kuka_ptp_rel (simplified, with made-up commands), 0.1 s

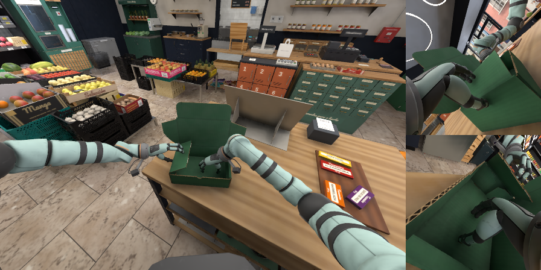R joints 41 29 -34 93 90 -87 -9, 470 -62 875, 0 0 -100, 21 98 0, 55, tips 12 5 105, 18 73 105, 3 73 105. L joints 83 58 -109 89 29 45 27, 502 87 955, 14 -64 -75, -16 73 -66, 56, tips 13 -6 105, 18 -75 105, 4 -73 105. Torso joints 282. Base. Camera 122 -3 1417, 74 -5 -67, -6 -100 1

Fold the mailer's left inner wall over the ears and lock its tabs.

R: GRIP(55.9)
R: SET_thumb({thumb_x 1.8, thumb_y 0.3, thumb_z -0.5})
L: PTP_REL {A1 3.37, A2 -2.09, A3 -3.34, A4 -1.45, A5 -2.99, A6 0.08, A7 3.64}
L: GRIP(55.3)
L: SET_index({index_x 0.1, index_y 1.2, index_z 0.7})
